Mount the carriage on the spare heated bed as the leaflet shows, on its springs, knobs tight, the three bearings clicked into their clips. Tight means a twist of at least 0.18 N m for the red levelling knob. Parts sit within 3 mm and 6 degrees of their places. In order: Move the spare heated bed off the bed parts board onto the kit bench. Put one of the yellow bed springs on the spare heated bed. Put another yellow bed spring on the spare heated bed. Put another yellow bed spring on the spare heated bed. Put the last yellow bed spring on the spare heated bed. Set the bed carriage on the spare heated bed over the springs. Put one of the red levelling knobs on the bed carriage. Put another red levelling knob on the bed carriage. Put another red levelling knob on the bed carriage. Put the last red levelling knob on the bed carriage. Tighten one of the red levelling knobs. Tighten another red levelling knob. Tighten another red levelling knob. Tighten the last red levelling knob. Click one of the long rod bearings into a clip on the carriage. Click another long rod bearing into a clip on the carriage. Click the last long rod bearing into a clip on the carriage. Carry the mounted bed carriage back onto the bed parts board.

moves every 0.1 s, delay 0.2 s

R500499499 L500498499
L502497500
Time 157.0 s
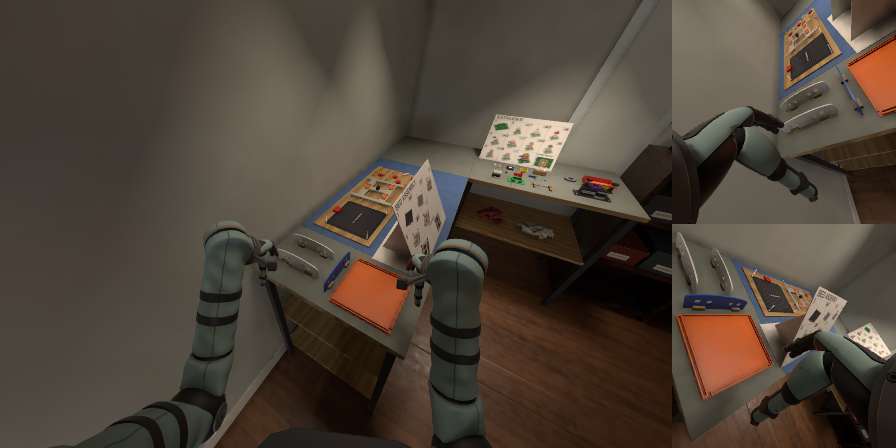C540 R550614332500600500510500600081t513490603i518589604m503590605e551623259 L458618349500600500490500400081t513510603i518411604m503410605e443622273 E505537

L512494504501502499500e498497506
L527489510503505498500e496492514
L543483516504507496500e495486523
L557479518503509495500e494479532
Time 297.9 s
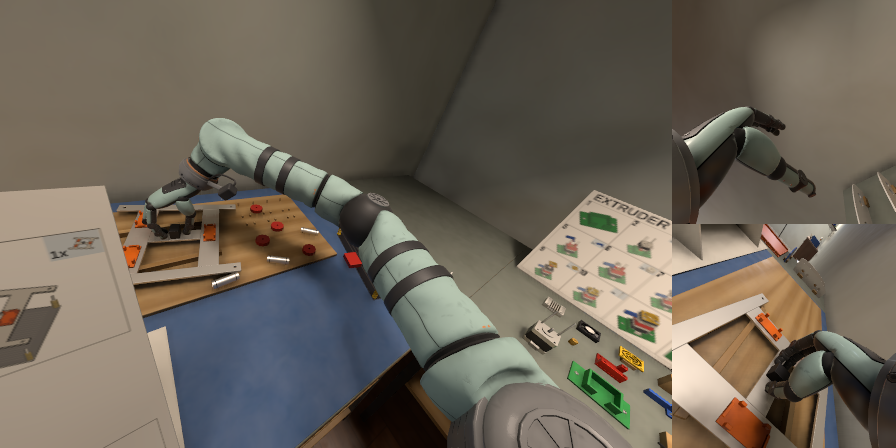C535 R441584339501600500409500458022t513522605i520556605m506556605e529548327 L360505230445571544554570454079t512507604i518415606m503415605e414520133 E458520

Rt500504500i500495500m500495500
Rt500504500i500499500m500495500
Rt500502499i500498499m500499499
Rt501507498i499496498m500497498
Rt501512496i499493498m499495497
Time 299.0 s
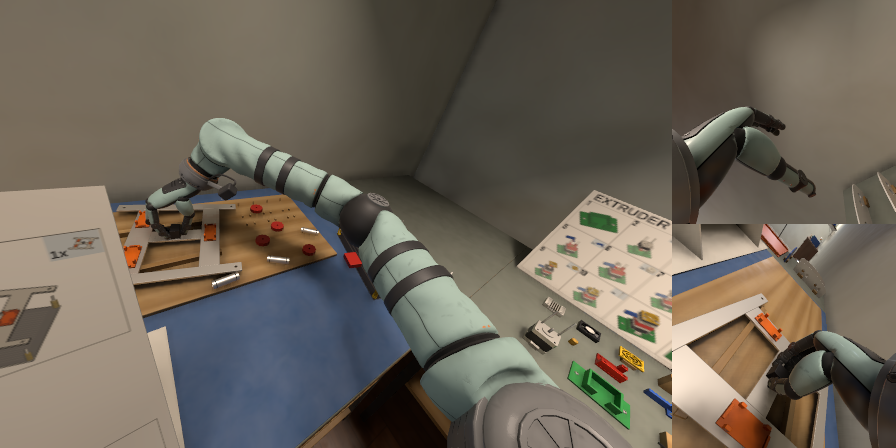C535 R441584339501600500409501458012t513526604i520551606m505551605e530548327 L360505230445571544554570454079t512507604i518415606m503415605e414520133 E458520

R513465501500505500500
R528474504500510500500
R543488506500516500500
R550496507500518500500
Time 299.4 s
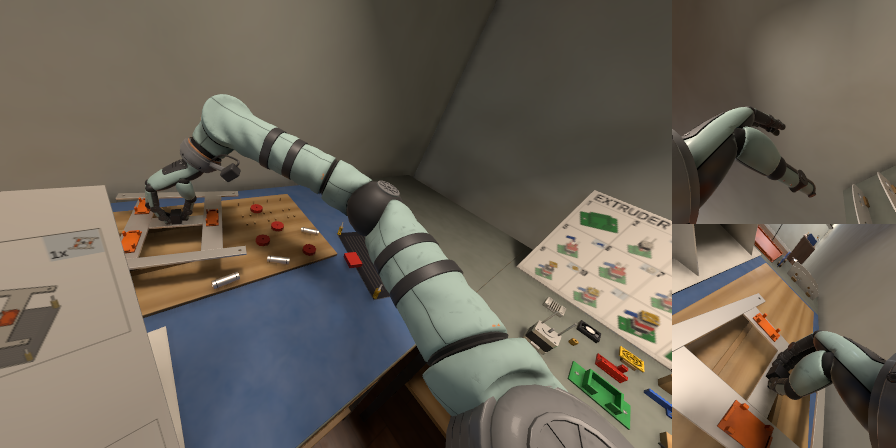C535 R444573339501600500408501461012t513526604i520551606m506551605e532541328 L360505229445571544554570454079t512507604i518415606m503415605e415520133 E458520

R550498507499518500500
R549498507499519500500
R549498507500519500500
R549499507500519499500
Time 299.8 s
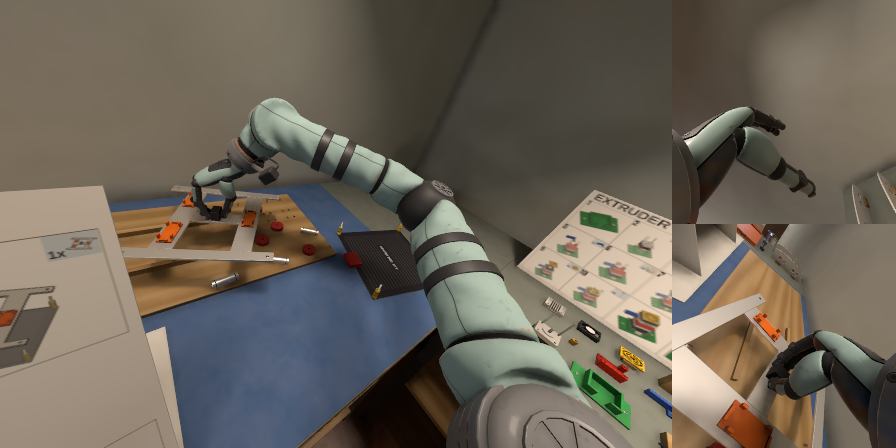C535 R463570342500600500401500486012t513526604i520551606m506551605e556538330 L360504230445571545554570454079t512507604i518415606m503415605e414520133 E458520

R549498507499519499500
R549498507499519500500
R550498507499519500500
R549498507500518499500
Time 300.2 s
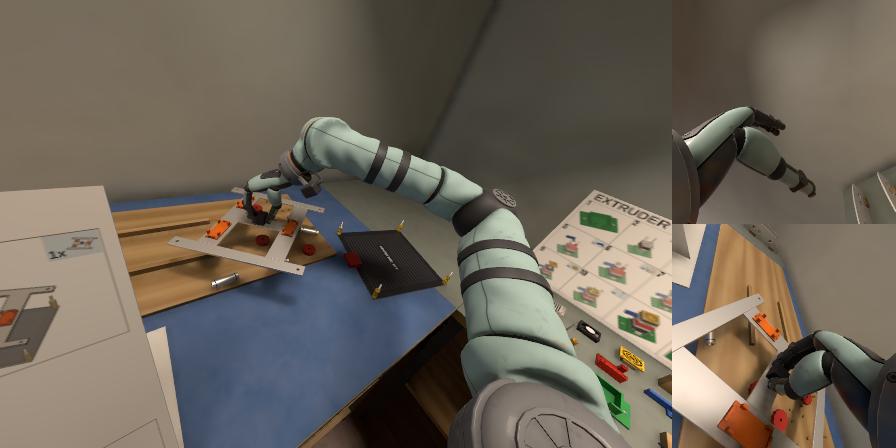C535 R484570346500600500401500515012t513526604i520551606m506551605e578534326 L360505230445571545554570454079t512507604i518415606m503415605e414520133 E458520

R549497507500518499500
R549498506499519499500
R549498506500519499500
R549498507500519499500
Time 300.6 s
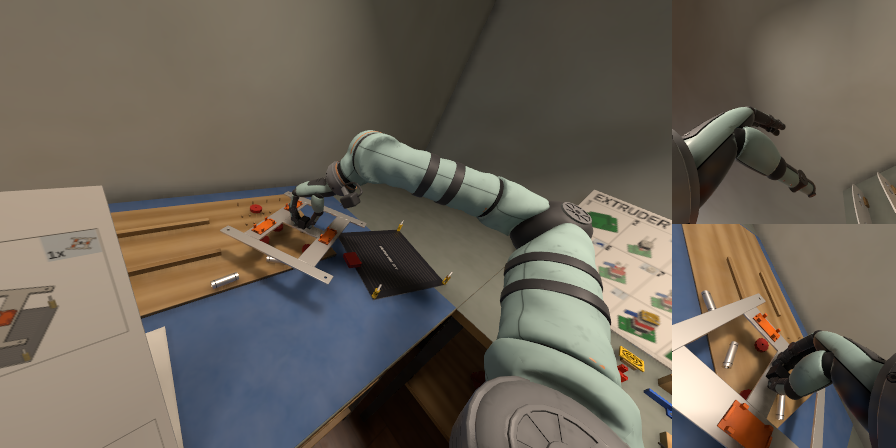C535 R505570349500600500409500542012t513526604i520551606m506551605e596529315 L360505230445571544554570454079t512507604i518415606m503415605e414520133 E458520

R548497507500519499500
R548497507500519499500e521495472
R548497507500519500500
R548498506500518500500
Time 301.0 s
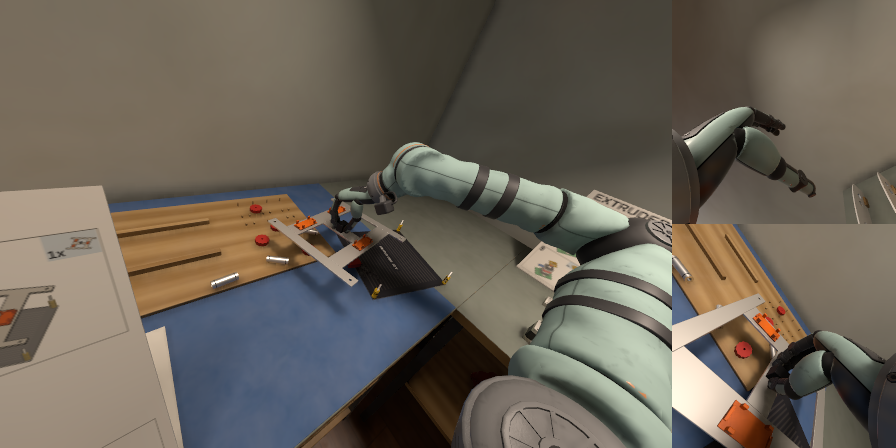C535 R526570352500600500425500567012t513526604i520551606m506551605e609525301 L360505230445571544554570454079t512507604i518415606m503415605e414520133 E458520

R548498506500518499500
R548498506500519499500
R544499506500518499500e508497480
R529505504500512499500
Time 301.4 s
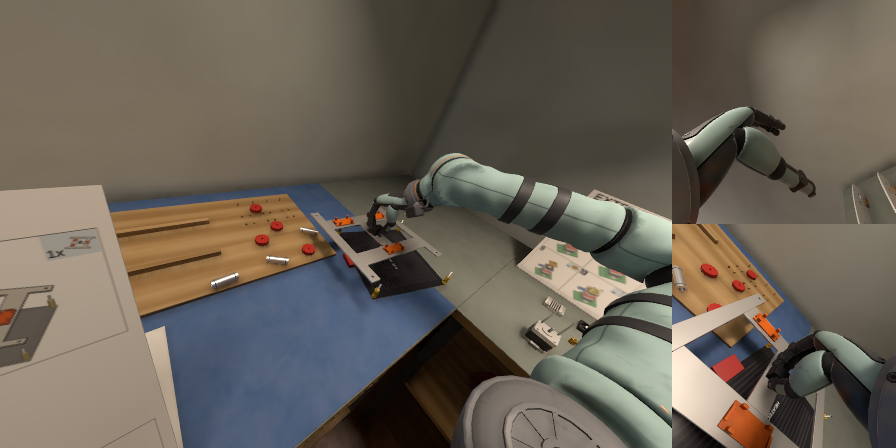C535 R547570355500600500447500585012t513526604i520551606m506551605e616522287 L360504230445571544554570454079t512507604i518415606m503415605e414520133 E458520

R514511501500505500500
R504508500
R501501499
hold
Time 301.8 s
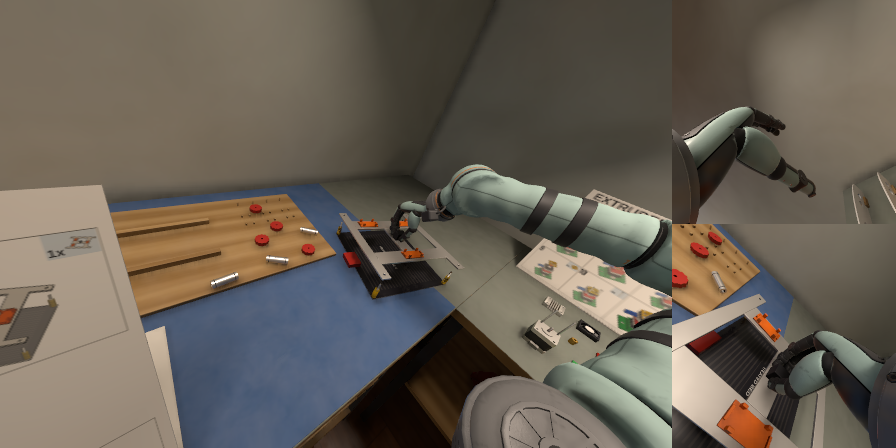C535 R561573357500600499464501593012t513526604i520551606m506550605e619521281 L360504230445571544554570454079t512507604i518415606m503415605e413521134 E458520

hold
R500497499
hold
R499497499
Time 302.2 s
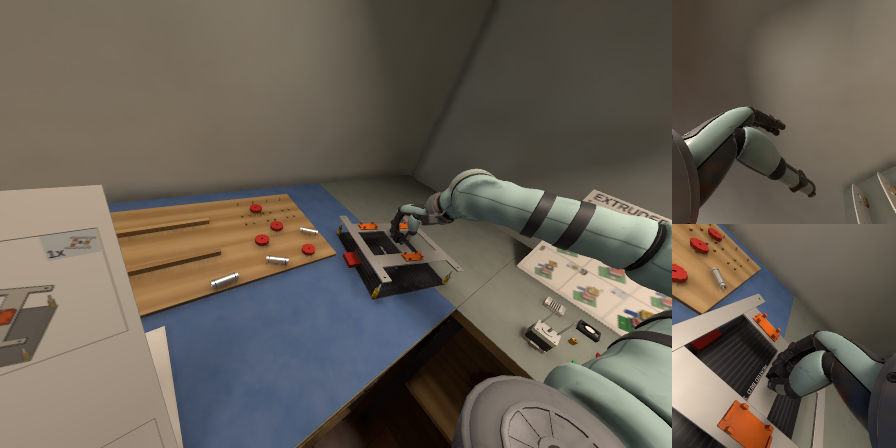C535 R561574357500600499464501593012t513526604i520551606m506550605e619521281 L360504230445571544554570454079t512507604i518415606m503415605e414520134 E458520

R499497499
hold
hold
R500498499
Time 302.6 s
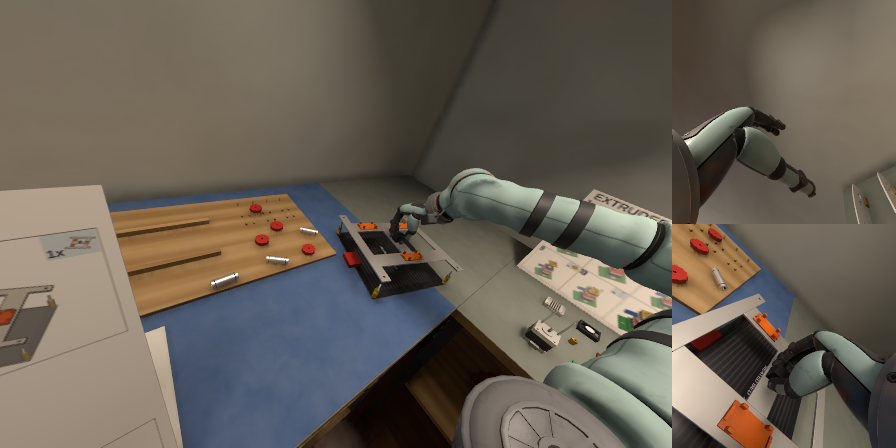C535 R561574357500600499464501593012t513526604i520551606m506550605e619521281 L360504230445571544554570454079t512507604i518415606m503415605e414520134 E458520

hold
hold
hold
hold
hold
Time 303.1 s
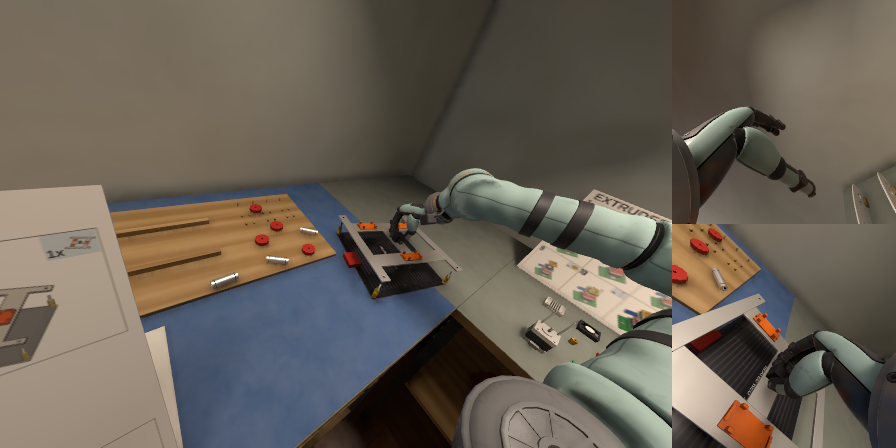C535 R560574357500600499464501593012t513526604i520551606m506550605e619521281 L360504230445571544554570454079t512507604i518415606m503415605e414520134 E458520

hold
Rt502511497i498493498m499494497
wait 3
R500498499501500500500
R500500500502500500500
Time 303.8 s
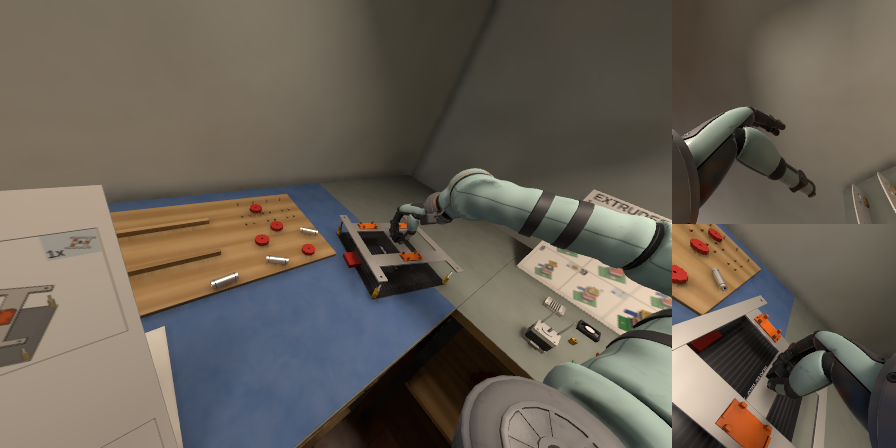C535 R560574357500600499464501593012t513526604i520551606m505550605e619521281 L360504230445571544554570454079t512507604i518415606m503415605e414520134 E458520

R501502500503499500500
R501503500503498500500
R501503499
R500503499501500500500
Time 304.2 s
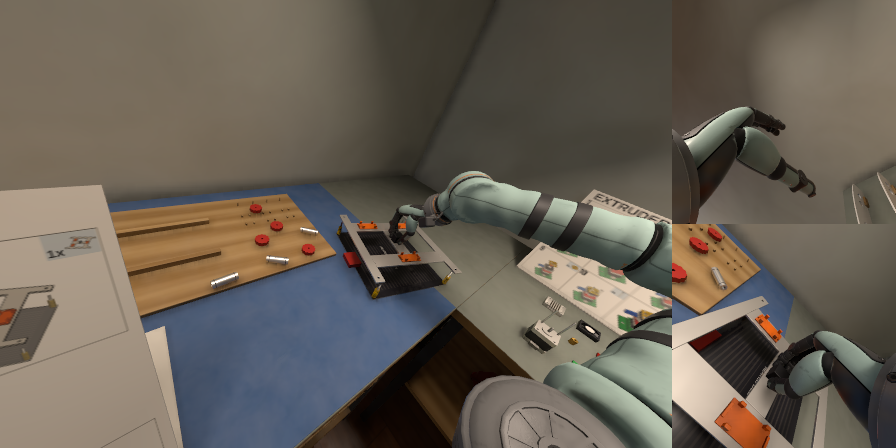C535 R560575358500600502463498593012t513526604i519551606m505550605e619521281 L360505230445571544554570454079t512507604i518415606m503415605e414520134 E458520

R500503499
R501503499
R501504498
R500505499
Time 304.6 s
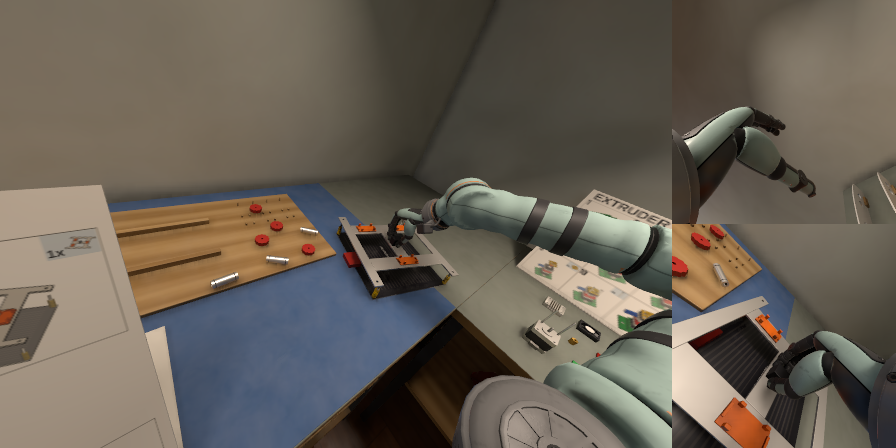C535 R560578358500600504462497593012t513526604i519551606m505550605e619521281 L360504230445571544554570454079t512507604i518415606m503415605e414520134 E458520

R500498500
hold
R501498500
hold
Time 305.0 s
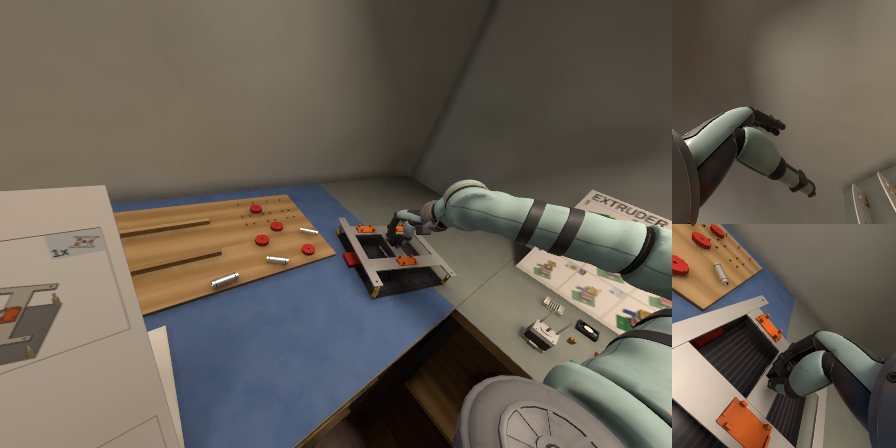C535 R560578358500600504462497593012t513526604i519551606m505550605e619521282 L360505230445571544554570454079t512507604i518415606m503415605e413521134 E458520

Rt500511497m500495498
hold
R500497499
R500496499
